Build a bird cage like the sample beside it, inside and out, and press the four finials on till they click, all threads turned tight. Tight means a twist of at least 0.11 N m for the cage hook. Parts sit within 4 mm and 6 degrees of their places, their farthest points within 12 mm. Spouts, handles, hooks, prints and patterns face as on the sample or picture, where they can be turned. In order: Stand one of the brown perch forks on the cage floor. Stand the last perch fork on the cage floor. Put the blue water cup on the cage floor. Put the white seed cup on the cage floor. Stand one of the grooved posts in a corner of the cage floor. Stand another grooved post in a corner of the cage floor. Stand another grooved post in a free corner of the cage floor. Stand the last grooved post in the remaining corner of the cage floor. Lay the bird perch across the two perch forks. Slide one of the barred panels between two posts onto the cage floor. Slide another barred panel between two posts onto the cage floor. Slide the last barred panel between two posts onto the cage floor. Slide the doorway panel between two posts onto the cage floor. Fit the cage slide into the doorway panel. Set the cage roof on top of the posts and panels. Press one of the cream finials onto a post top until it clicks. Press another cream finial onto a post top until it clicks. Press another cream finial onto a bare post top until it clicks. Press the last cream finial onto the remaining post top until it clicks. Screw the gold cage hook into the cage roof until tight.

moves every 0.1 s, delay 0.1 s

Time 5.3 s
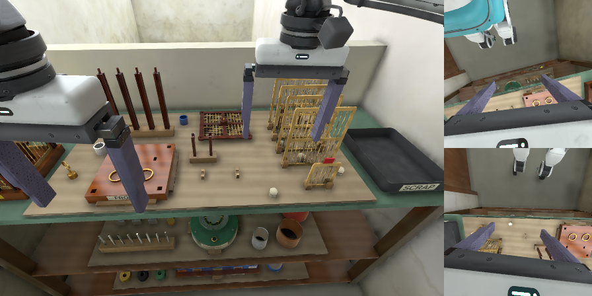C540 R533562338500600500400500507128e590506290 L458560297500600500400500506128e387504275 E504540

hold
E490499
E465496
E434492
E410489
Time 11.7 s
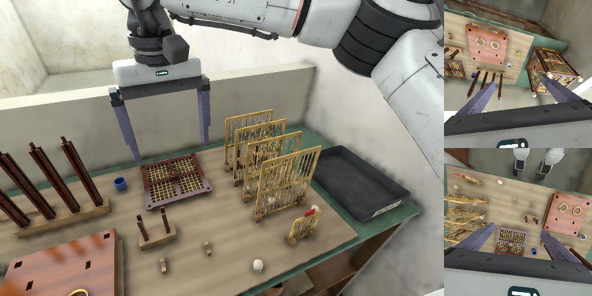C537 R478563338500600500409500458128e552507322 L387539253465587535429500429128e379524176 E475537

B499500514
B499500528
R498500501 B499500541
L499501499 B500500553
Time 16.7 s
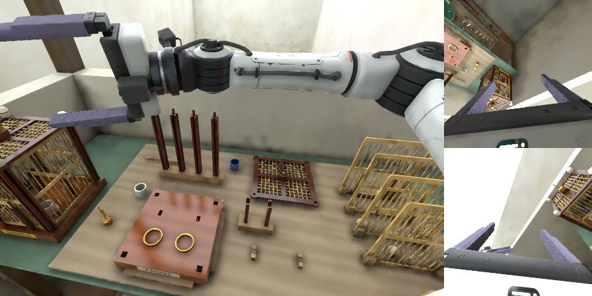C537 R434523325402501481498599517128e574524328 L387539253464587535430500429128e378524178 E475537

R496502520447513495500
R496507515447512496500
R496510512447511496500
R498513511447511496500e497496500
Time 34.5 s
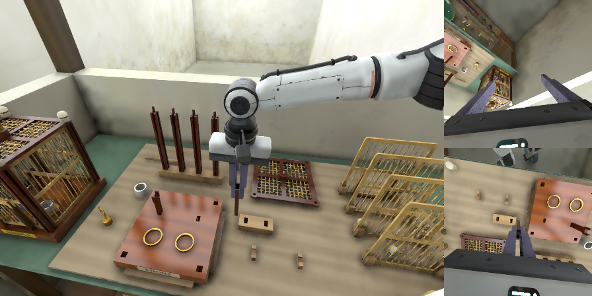C537 R514604344501600499402501517009e581518325 L387539253464587535430500429128e379524178 E475537

R454504502e457502506
R461509502
R473509502
R484507502
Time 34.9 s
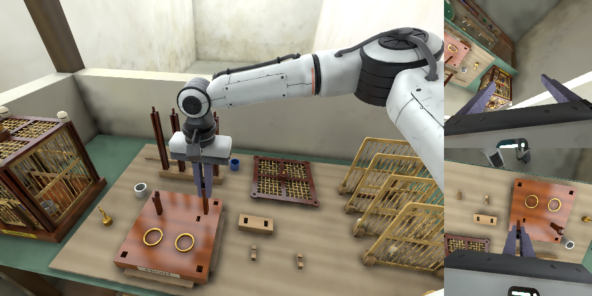C537 R490605345501600500402501517009e561519328 L387539253464587535430500429128e379524178 E475537

R492503501
R498501500
hold
hold
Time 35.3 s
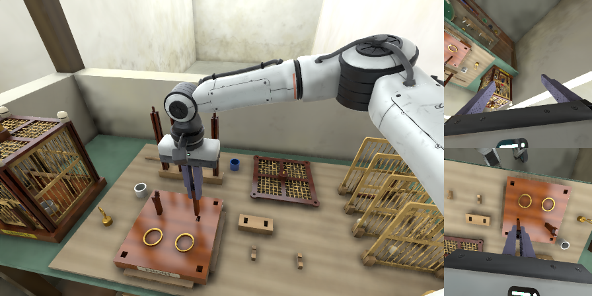C537 R486607345500600500401500517009e557521328 L387539253464587535430500429128e379524178 E475537

hold
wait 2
R500505500
R500510501
R500511501
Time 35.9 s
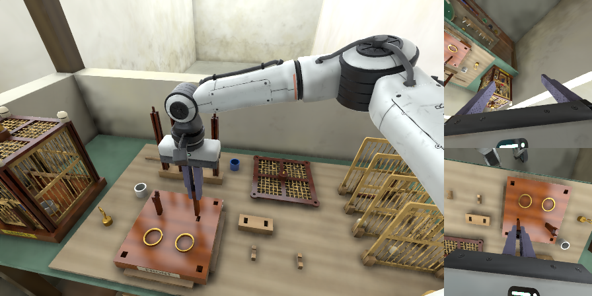C537 R486608345500600500401500517009e557521329 L387539253464587535430500429128e379524178 E475537

R500509500
R500507499
R500505500
R500506500
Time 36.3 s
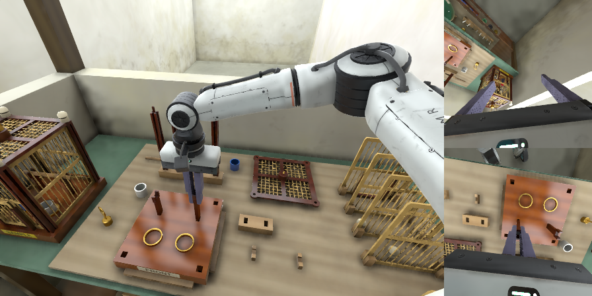C537 R486612345500600500401500517009e556523329 L387539253464587535430500429128e379524178 E475537

R500508500
R500512500
R500517500
R501522501
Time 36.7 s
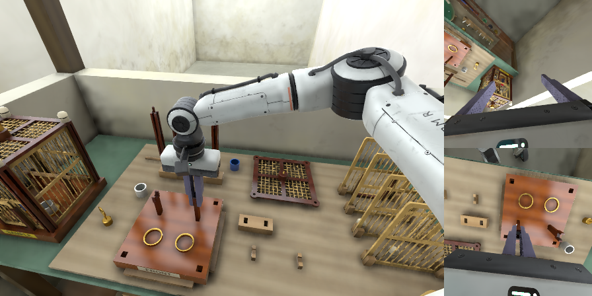C537 R486615345500600500401500517009e556525330 L387539253464587535430500429128e378524178 E475537

R501522501e497509501
R501516500e498504500
hold
hold
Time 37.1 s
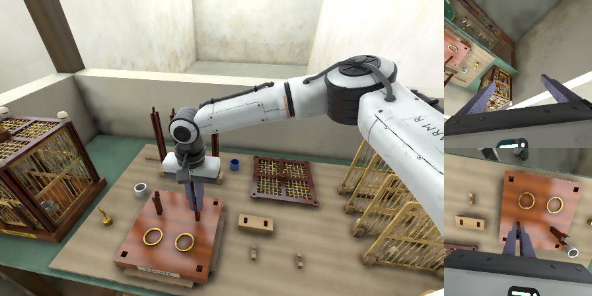C537 R485619346500600500401500517009e554527330 L387539253464587535430500429128e378524178 E475537

R501511500499500500500
hold
hold
R501506500
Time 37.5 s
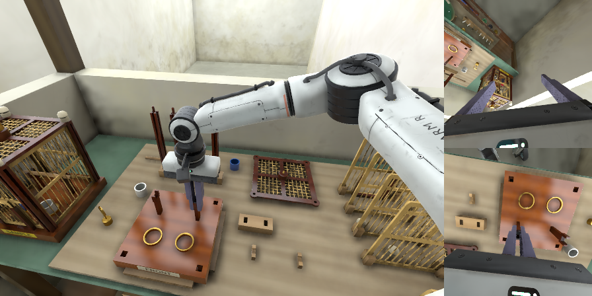C537 R485619346500600500402500517009e554527330 L387539253464587535430500429128e378524179 E475537

R501502500500500500521
R501501500
hold
hold
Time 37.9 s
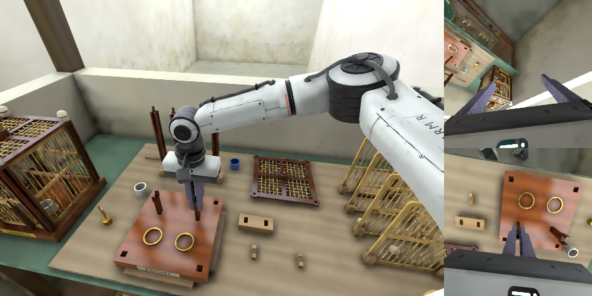C537 R486619345500600500402500517009e555526329 L387539253464587535430500429128e379524178 E475537

R500500500
hold
hold
hold
R500491500
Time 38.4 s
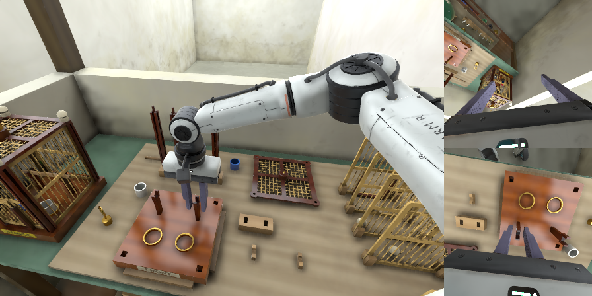C537 R486619345500600500402500517030e555527329 L387539253464587535430500429128e379524178 E475537

R502481501
R508471504501499500500
R516466507501498500500
R528471514502498500500e527484497
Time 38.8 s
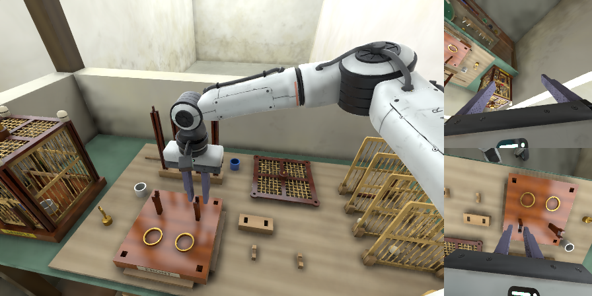C537 R488609346500600501401499516030e558523329 L387539253464587535430500429128e379524178 E475537

R540480519503498499532e535486495
R547487520503497499500e539493494
R548492519503497499500e541498492
R549496518503498499500e541501490
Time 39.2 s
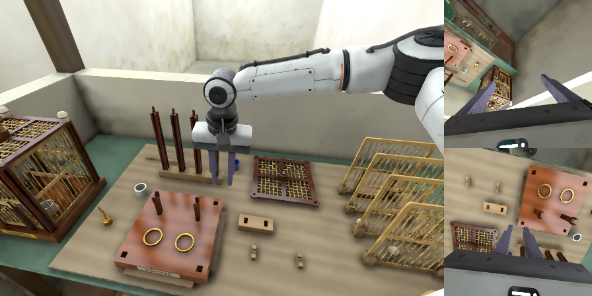C537 R506601354500600505401499512031e573518327 L387539253464587535430500429128e379524178 E475537

R550498517503498499500e540502488
R549499518503497499500
R548499518503497499500
R544499516503498499500
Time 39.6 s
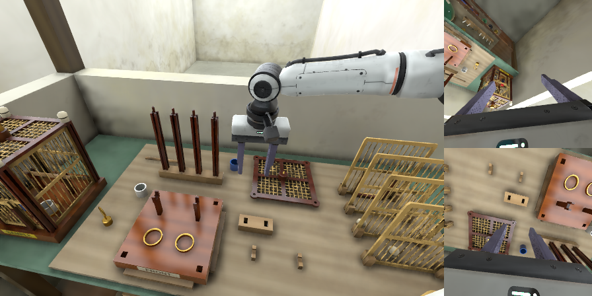C537 R528600362500599510400499508062e591519322 L387539253464587535430500429128e378524178 E475537

R537499514503498499500
R526500511
R517500508
R508500504501500500500e504498497
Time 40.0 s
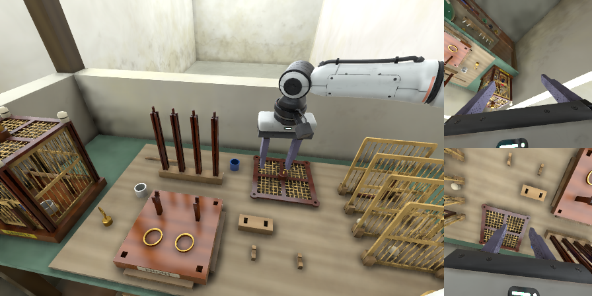C537 R543600368500599513400500506062e603522316 L387539253464587535430500429128e378524178 E475537

hold
hold
hold
B500500501
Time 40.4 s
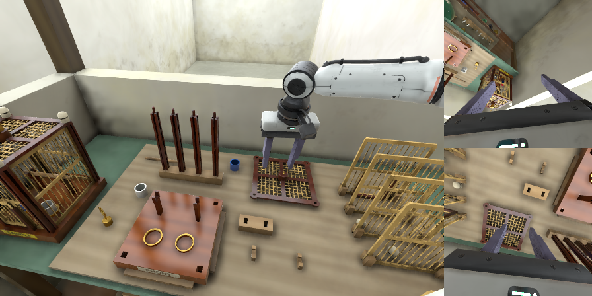C537 R544600369500599514400499506062e604522315 L387540253464587535430500429128e379524178 E475537

B500500509
B500500524
R499500500 L499500499 B500500541
R498500500 B500500554
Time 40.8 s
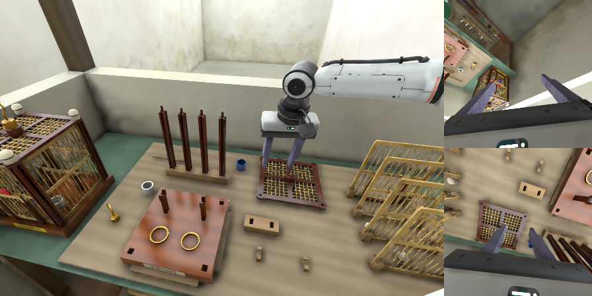C537 R544600369500599514400499506062e605522314 L387539253464587535430500429128e378524180 E475537

B500500562
L500500499 B500500565
B500500562
B500500554
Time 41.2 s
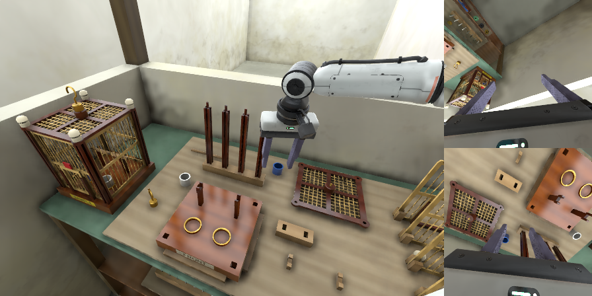C537 R544600369500599514400500506062e606522313 L387540253464587535430500429128e378525181 E475537

B500500541
B500500526
R501500500 L501500501
R502500500 L501500502
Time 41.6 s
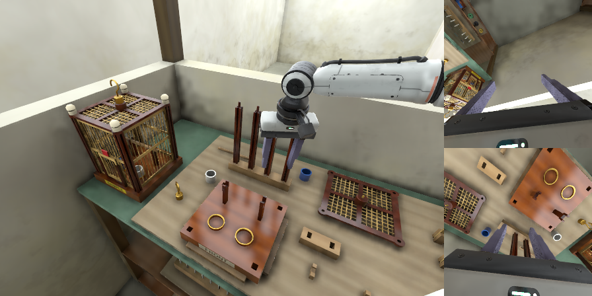C537 R544600369501599514400500506062e604522315 L387540253464587535430500429128e379525178 E475537

hold
hold
hold
R507504500
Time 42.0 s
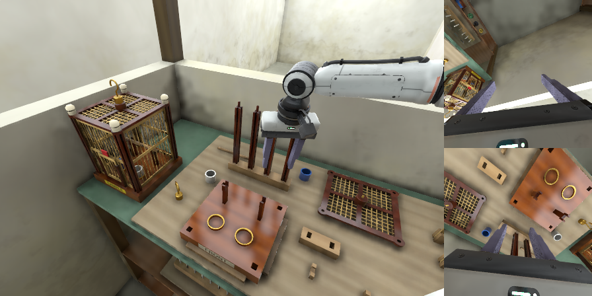C537 R544600369500599514400499506062e604522315 L387540253464587535430500429128e379524178 E475537

R515509501
R524515502
R531519502501499500500
R538520502502499500500
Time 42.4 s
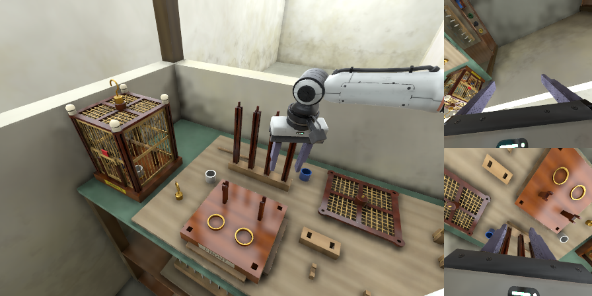C537 R552605369500599514400499506062e608525313 L387540253464587535430500429128e379524178 E475537

R542519502502499500500
R544518502501498499500
R544516505501498499500
R541514514502499500500
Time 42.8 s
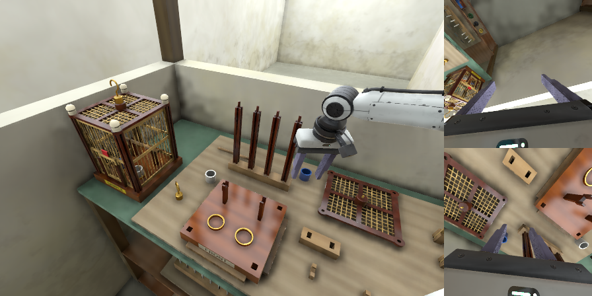C537 R571614370500599517400500503062e618531305 L387540253464587535430500429128e378524178 E475537

R535513524502499500500
R521511536502499499500
R507509543502499499500
R499507541502499499500
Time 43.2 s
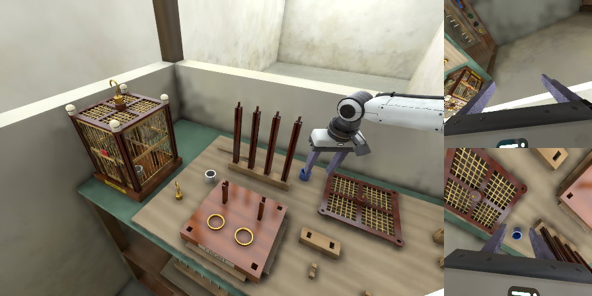C537 R583619383500598519400500501062e618533304 L387540253464587535430500429128e378524178 E475537

R497505535
R497505526
R498505516501500500500
R499503507
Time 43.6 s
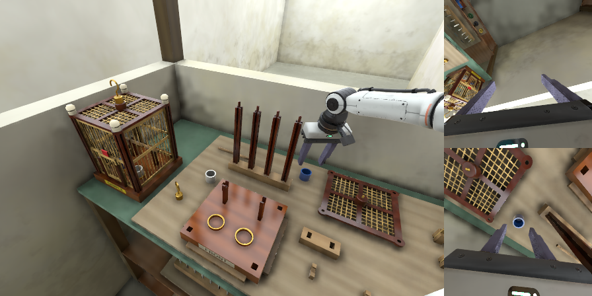C537 R583622396500598520400500500062e607534315 L387540253464587535430500429128e379524178 E475537

hold
hold
hold
hold
R500506500
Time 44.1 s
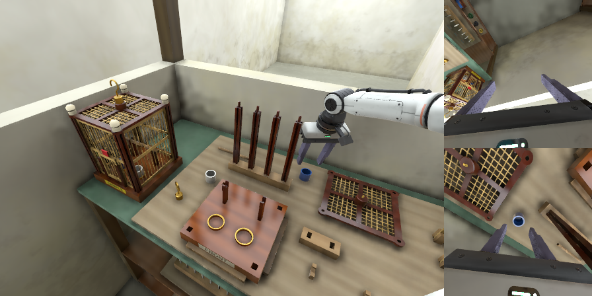C537 R583622398500598521400500500062e606534316 L387540253464587535430500429128e379524178 E475537

R500514499
R500521499500499500500
R500524499
R500522499e494505505
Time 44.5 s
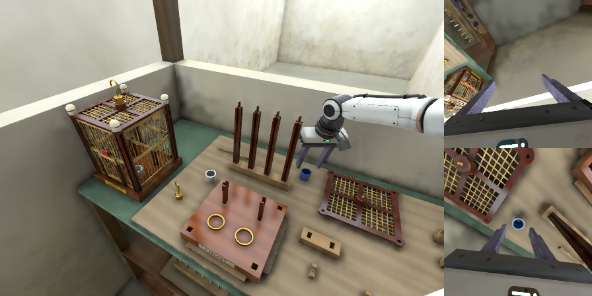C537 R583628397500598521400500500062e605537316 L387540253464587535430500429128e379524178 E475537

R500518500
R500513500
R500509500
R500504500
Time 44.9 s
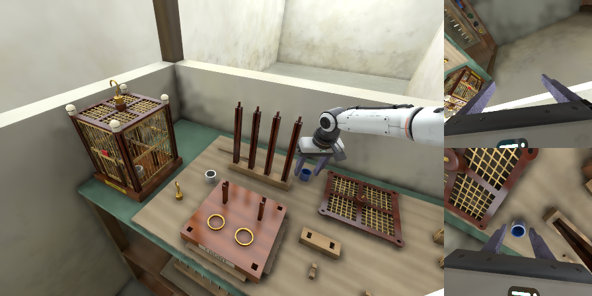C537 R583636397500598521400500500062e603539318 L387540253464587535430500429128e379525178 E475537

hold
hold
R500500500500500500471
hold
hold
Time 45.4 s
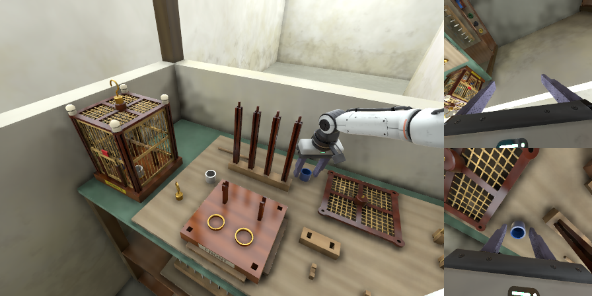C537 R583638397500598521400500500062e603540318 L387540253464587535430500429128e379525178 E475537

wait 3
R500500500500500500492
hold
hold
R500491500
R500480500
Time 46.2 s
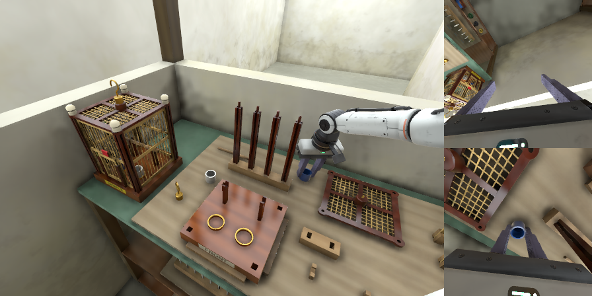C537 R583638397500598521400500500039e603540318 L387540253464587535430500429128e379525178 E475537

R500469500
R500460500
R499453500500499500500
R500450499500497500500e508482493
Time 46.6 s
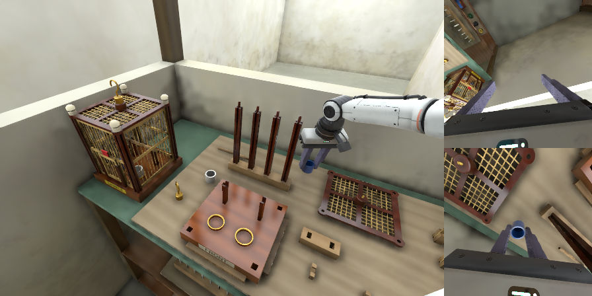C537 R583624397500598521400500500039e606535315 L387540253464587535430500429128e379525178 E475537

R500450498500493500500
R498450496499491500500
R494452489499490500500
R490456481500489500500
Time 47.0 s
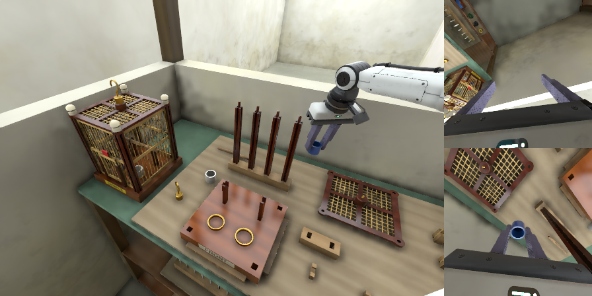C537 R582602396498598521400500490039e610528312 L387540253464587535430500429128e378524178 E475537

R486466470500489500500
R482477461499489500500
R477487457499489500500
R473494457499489500500
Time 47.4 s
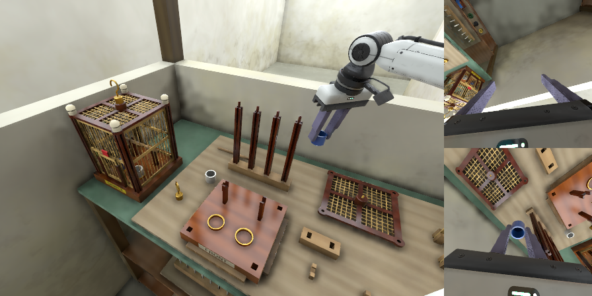C537 R576586383494598521404500474039e617527305 L387540253464587535430500429128e378524178 E475537

R468500459499489500500
R463504463499489500500e503499496
R458508468499488501500e497496503
R455510473499488501500e492494509
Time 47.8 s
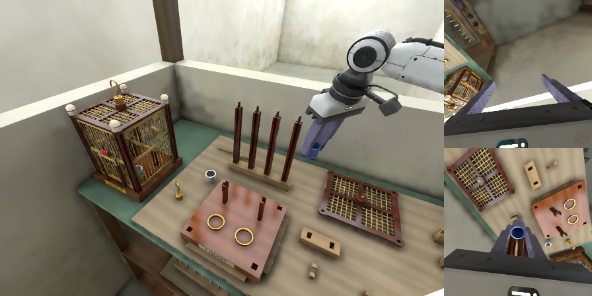C537 R563585366492598520409501458039e621529300 L387540253464587535430500429128e378524178 E475537

R454513477499489500500e486492515
R454514480499489500500e482490518
R454516482499489501500e479490519
R454518483500489501500
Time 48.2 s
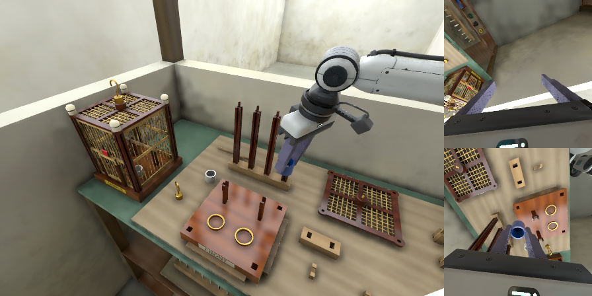C537 R542590355489598517418501442039e615525306 L387540253464587535430500429128e379524178 E475537

R454520484500489501500
R455522486500489501500
R456524488500489501500
R457526489500489501500
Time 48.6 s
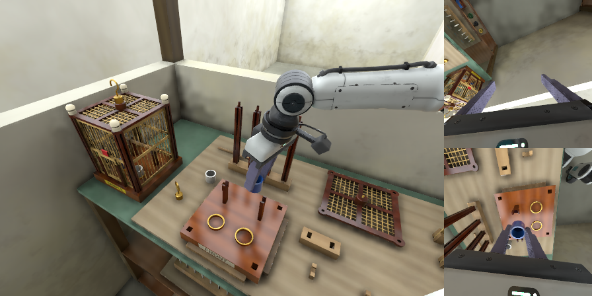C537 R522599348486598515429501429039e603522316 L387539253464587535430500429128e379524178 E475537

R460529490500489501500e463504519
R464531492500489501500e465506516
R473531494500491500500
R483529496500493500500
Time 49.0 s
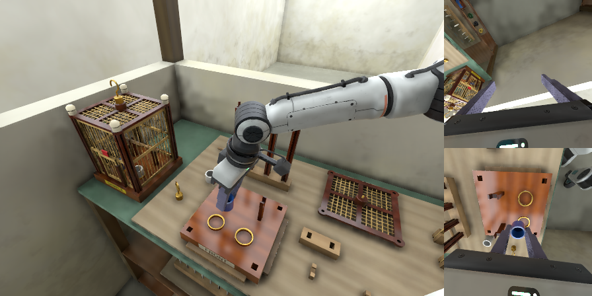C537 R504612343483598512443500418039e587525325 L387540253464587535430500429128e379524178 E475537

R491521498501494501500
R497514500
R499507500500499500500
R500502500500499500500
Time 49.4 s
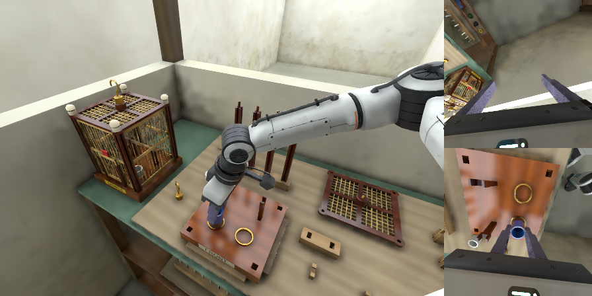C537 R499622342482598511450500414039e581529327 L387540253464587535430500429128e378524178 E475537

hold
hold
hold
hold
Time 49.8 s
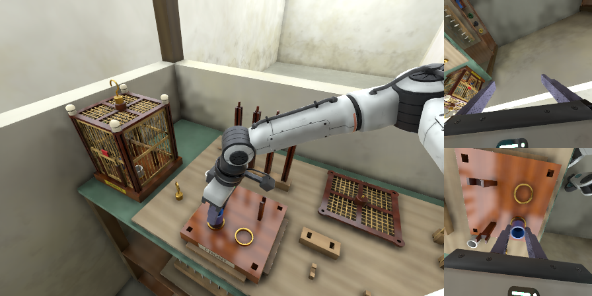C537 R499623342482598511450500413039e581530327 L387540253464587535430500429128e379524178 E475537

hold
R499506501
R499512501499501500500
R499514500
R500512500
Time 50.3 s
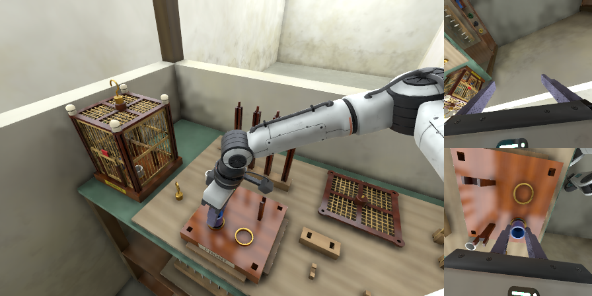C537 R499626342482598510450500414039e580531328 L387540253464587535430500429128e379524178 E475537

R501507500
hold
hold
R500501500500500500511
hold
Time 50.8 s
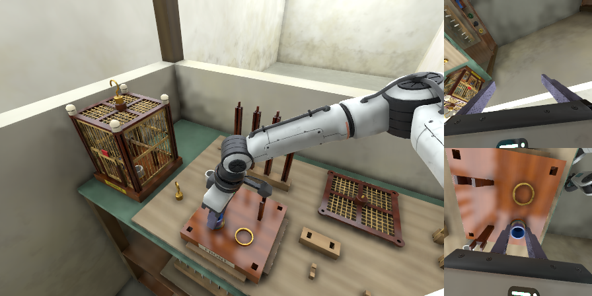C537 R499629342482598510450500414039e579533328 L387540253464587535430500429128e379525178 E475537

hold
hold
hold
hold
R500490500
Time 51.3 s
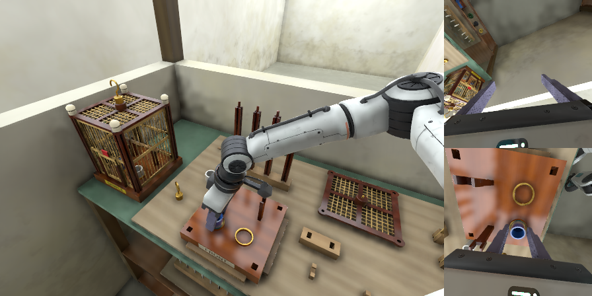C537 R499629342482598510450500414050e579533328 L387540253464587535430500429128e379525178 E475537

R500479501e504486498
R500468503501503501500
R499461507502506501500
R497458518503509502500
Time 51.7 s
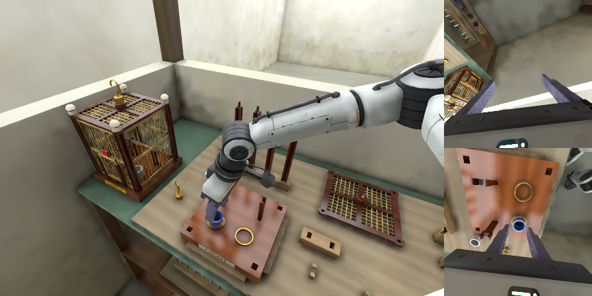C537 R499618343481598512447500415050e581528327 L387540253464587535430500429128e379524178 E475537

R495462530503511503512
R493478542503512504500e495492500
R492496551504512503500
R492510553504513503500
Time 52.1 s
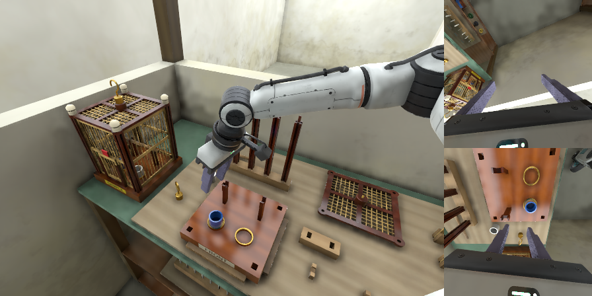C537 R496605358479596520433501426050e581523326 L387540253464587535430500429128e378524178 E475537

R493520551504513504500
R494525549504512504500
R495526546504512504500e479516505
R496524540504510503500
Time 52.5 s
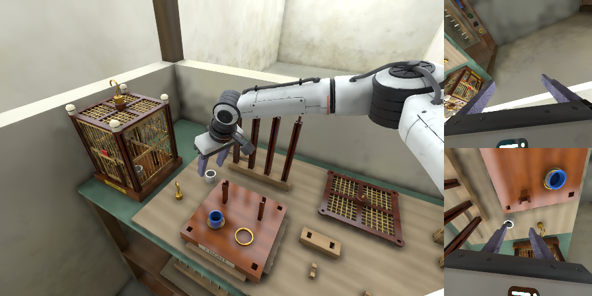C537 R493614380479594528420500440062e573529329 L387539253464587535430500429128e378524178 E475537

R498520533504508502500
R499514523503506502500
R499509515502504501500
R500505507
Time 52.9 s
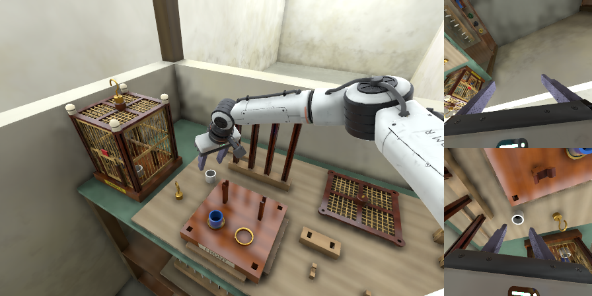C537 R492621393480592534414500450062e565535330 L387539253464587535430500429128e379524178 E475537

R500502502
hold
hold
hold
R500506500500500501500
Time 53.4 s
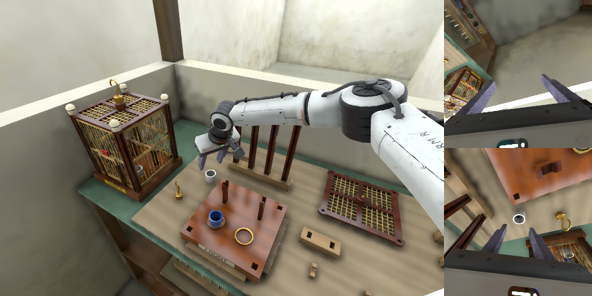C537 R492622394480592535413500450062e564536330 L387539253464587535430500429128e379524178 E475537

R500513500
R500521500501500500500
R500524499
R500523499
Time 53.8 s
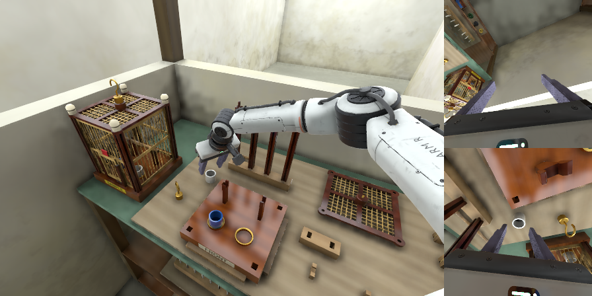C537 R492629394480591535413500450062e564539330 L387539253464587535430500429128e378524178 E475537

R500518500e494508500
R500513500e495505500
R500509500e498503499
hold
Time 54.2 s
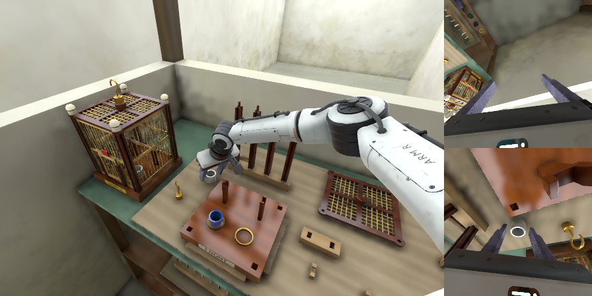C537 R492636394480591536413500450062e561543330 L387539253464587535430500429128e379524178 E475537

R500501500
hold
R500500500500500500471
hold
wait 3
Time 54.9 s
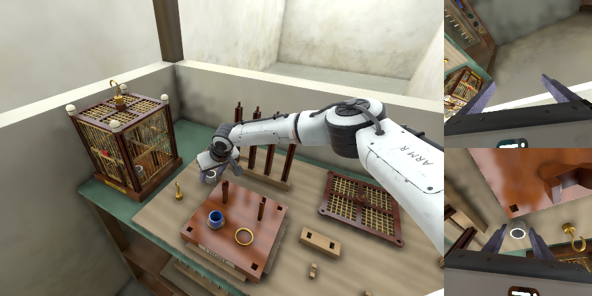C537 R492637394480591536413500450062e561544330 L387540253464587535430500429128e379525178 E475537

hold
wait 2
R499500500500500501493
R499500500500500501504
R500500500
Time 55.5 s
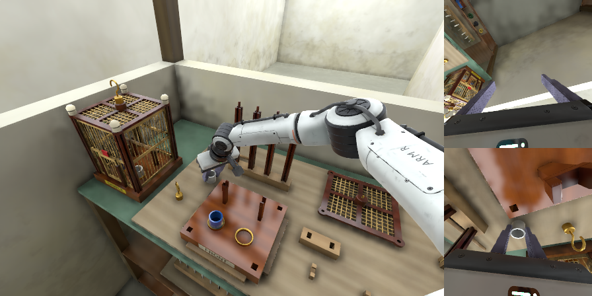C537 R492637394479591536413500450038e561544330 L387540253464587535430500429128e379525178 E475537

hold
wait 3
R500491500
R500479499500499500500
R500467497500496499500
